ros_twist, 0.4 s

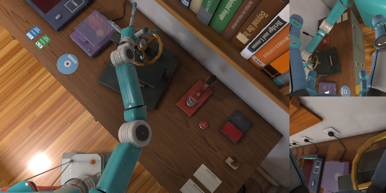R 778 -409 337, 88 -21 -42, -42 8 -91, 126, tips 0 -104 100, 104 0 100, 0 106 98, -104 0 100. L 325 48 716, -31 -78 -55, -95 30 10, 126, tips 0 73 123, 73 0 123, 0 -73 123, -73 0 123. Camera 240 -439 1285, 22 -1 -97, -2 -100 0

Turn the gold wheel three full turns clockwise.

right_twist: {linear: {x: 0.051, y: -0.082, z: 0.013}, angular: {x: -0.06, y: -0.27, z: 0.00}}
right_gripper: {position: 0.126}
right_thumb: {thumb_x: 0.000, thumb_y: 0.000, thumb_z: 0.000}
right_index: {index_x: 0.000, index_y: 0.000, index_z: 0.000}
right_middle: {middle_x: 0.000, middle_y: 0.000, middle_z: 0.000}
right_ring: {ring_x: 0.000, ring_y: 0.000, ring_z: 0.000}
left_twist: {linear: {x: 0.001, y: 0.000, z: 0.000}, angular: {x: 0.00, y: 0.00, z: 0.00}}
left_gripper: {position: 0.126}
left_thumb: {thumb_x: 0.000, thumb_y: 0.000, thumb_z: 0.000}
left_index: {index_x: 0.000, index_y: 0.000, index_z: 0.000}
left_middle: {middle_x: 0.000, middle_y: 0.000, middle_z: 0.000}
left_ring: {ring_x: 0.000, ring_y: 0.000, ring_z: 0.000}
